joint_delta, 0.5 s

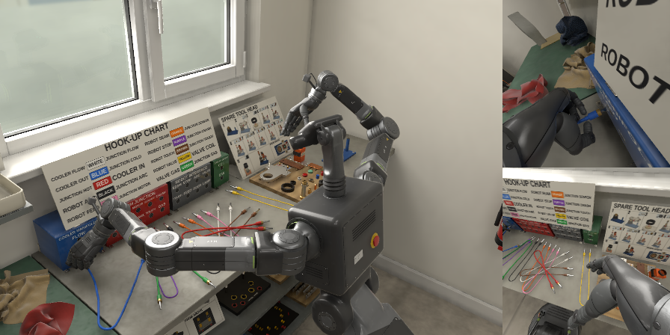R joints 144 72 -88 101 -58 95 -121, 396 -280 332, -27 55 -79, 94 -3 -34, 96, tips 15 -12 123, 21 106 124, 4 106 125, -13 107 122, -28 104 102. L joints 101 46 -96 60 -127 82 -67, 671 498 29, 27 0 -96, 0 -100 0, 6, tips 18 -32 107, 18 -63 108, 7 -44 74, -10 -41 66, -21 -39 59. Torso joints 168. Base. Camera -433 992 974, 56 -68 -47, -77 -64 2

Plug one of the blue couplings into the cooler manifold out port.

L498502500500500498500494t500496500i501507500m500500500r500500500l500500500 B500500500
